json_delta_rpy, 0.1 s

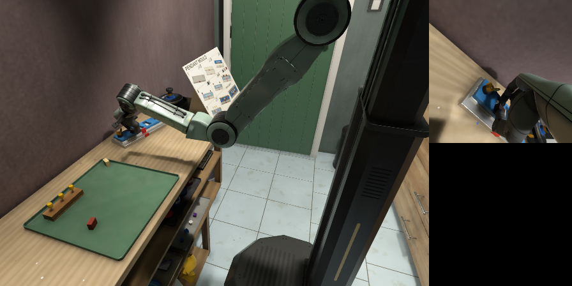R 752 -56 41, -5 -38 -92, 95 -30 7, 2, tips 22 40 128, 25 68 131, 8 54 76, -14 52 67. Base. Camera 65 713 585, 32 -78 -54, -93 -37 -2

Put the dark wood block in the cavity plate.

{"arm": {"position": {"x": -0.1, "y": 0.0, "z": -1.9}, "grip": 0.00, "thumb": {"thumb_x": 1.1, "thumb_y": -1.2, "thumb_z": 0.6}, "index": {"index_x": -0.4, "index_y": 2.2, "index_z": 1.2}}}
